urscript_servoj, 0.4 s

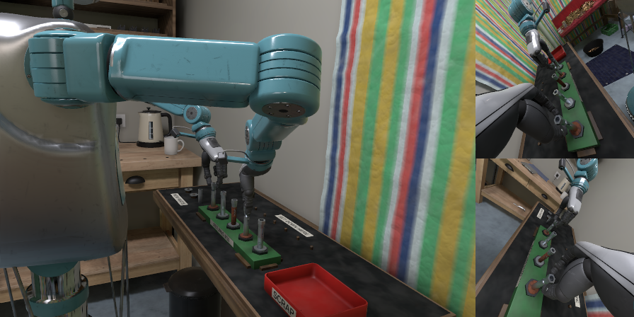R joints 96 37 -115 108 79 -30 6, 432 -66 119, 1 -1 -100, 35 94 -1, 13, tips 15 27 125, 15 67 126, 6 43 73. L joints 86 54 -102 109 93 -39 -24, 432 160 118, 0 0 -100, -32 95 0, 13, tips 15 -27 125, 15 -67 126, 6 -44 74. Torso joints 380. Base. Camera 37 -815 422, 43 88 -21, 90 -43 4
servoj([1.6815, 0.6445, -2.0095, 1.8915, 1.3859, -0.5317, 0.0994]) # right
rq_move(221) # right
set_thumb([0.015, 0.027, 0.125]) # right
set_index([0.015, 0.067, 0.126]) # right
set_middle([0.006, 0.043, 0.073]) # right
servoj([1.4924, 0.9502, -1.7715, 1.8962, 1.6270, -0.6799, -0.4131]) # left
rq_move(220) # left
set_thumb([0.015, -0.027, 0.125]) # left
set_index([0.015, -0.067, 0.126]) # left
set_middle([0.006, -0.044, 0.074]) # left
set_torso([0.380])
set_base([0.000, 0.000, 0.0000])

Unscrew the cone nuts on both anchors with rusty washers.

servoj([1.5382, 0.6536, -1.8581, 2.0607, 0.7533, -0.9090, 1.0527]) # right
servoj([1.3659, 0.8171, -1.5564, 1.6324, 1.9671, -1.0762, -1.1800]) # left
rq_move(221) # left
